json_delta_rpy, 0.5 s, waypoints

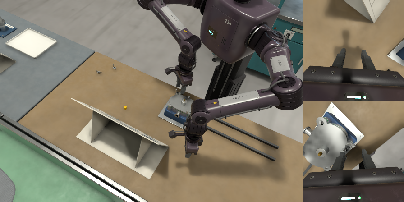R 322 11 124, 0 -1 -100, -26 -97 1, 43. L 505 299 92, 0 0 -100, -60 -80 1, 40. Base. Camera 971 599 1088, -38 -49 -78, -83 56 5

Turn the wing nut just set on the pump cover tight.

{"right": {"position": {"x": 38.0, "y": -29.4, "z": -1.0}, "rotation": {"roll": 0.3, "pitch": 0.4, "yaw": 7.2}}, "left": {"position": {"x": 0.7, "y": 0.0, "z": -0.4}, "rotation": {"roll": 0.3, "pitch": -0.2, "yaw": -0.5}}, "base": {"forward": 0.1, "left": 0.0, "turn_left": 0.0}}
